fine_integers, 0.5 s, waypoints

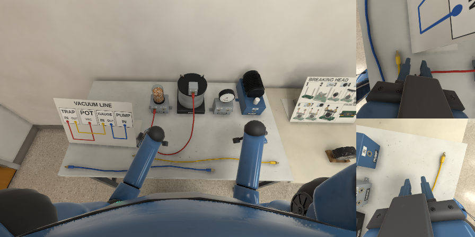R 414 -412 136, 18 -46 -87, -94 -34 -2, 29. L 438 186 74, 19 46 -86, 93 -36 2, 29. Base. Camera 97 -2 898, 51 -2 -86, -3 -100 0
41353,-41205,13565,22848,-16126,6162,2867,43789,18602,7380,-22964,-15815,-6306,2852,0,0,0

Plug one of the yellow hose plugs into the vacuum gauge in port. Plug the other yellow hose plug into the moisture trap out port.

33940,-51506,6065,18591,-19979,5142,2867,39359,20394,6270,-19974,-18812,-5543,2852,-10,2,0
